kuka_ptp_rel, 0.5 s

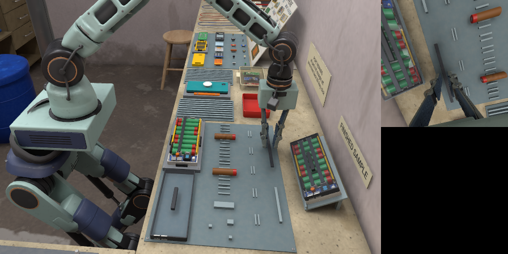R joints -16 46 -27 83 23 56 74, 604 -20 837, 1 -1 -100, -100 1 -1, 18. Torso joints 282. Camera 439 -811 1421, -7 82 -57, 100 8 -1

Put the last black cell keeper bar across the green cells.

PTP_REL {A1 0.12, A2 0.50, A3 0.20, A4 0.09, A5 0.21, A6 -0.58, A7 -0.13}
